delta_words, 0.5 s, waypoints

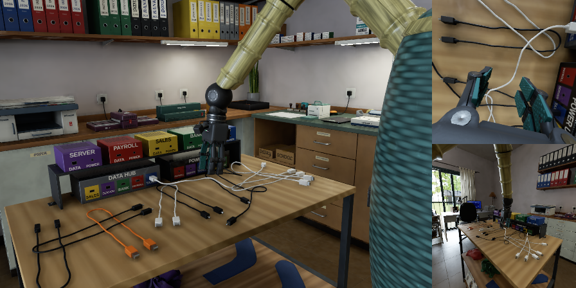R -24 314 1030, -14 99 -7, -45 0 89, 58. Base. Camera 398, -1 23 97, 100 2 0

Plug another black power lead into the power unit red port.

R right 2 down 4 near 62 tipnear 1 ccw 42 B500500500
